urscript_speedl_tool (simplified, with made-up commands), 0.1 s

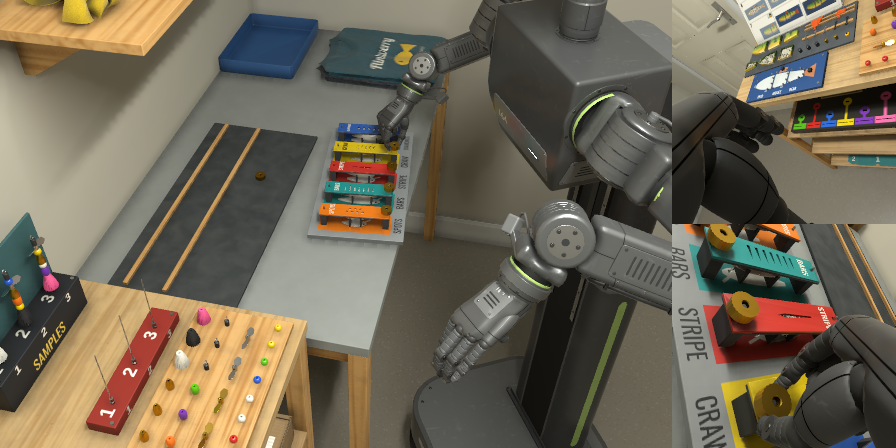R 120 1079 1483, 1 100 0, -82 1 -57, 9, tips 11 24 104, 14 55 105, 6 36 56, -8 34 50, -18 33 45. L 159 769 604, 0 100 0, 90 0 43, 81, tips 13 10 103, 18 -89 104, 3 -90 105, -11 -90 102, -24 -88 86. Base. Camera 1963, -1 67 74, 100 2 0

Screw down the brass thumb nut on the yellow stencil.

right: speedl(in_tool([-0.001, 0.005, -0.001, 0.03, 0.02, 1.56]), a=5)
right: rq_move(255)
right: set_thumb([0.004, -0.017, 0.010])
right: set_index([0.000, 0.000, 0.000])
right: set_middle([0.000, 0.000, 0.000])
right: set_ring([0.000, 0.009, -0.006])
right: set_little([0.000, 0.010, -0.006])
left: speedl(in_tool([0.000, 0.000, 0.000, 0.00, 0.00, 0.00]), a=5)
left: rq_move(0)
left: set_thumb([0.000, 0.000, 0.000])
left: set_index([0.000, 0.000, 0.000])
left: set_middle([0.000, 0.000, 0.000])
left: set_ring([0.000, 0.000, 0.000])
left: set_little([0.000, 0.000, 0.000])
set_base([0.000, 0.000, 0.00])
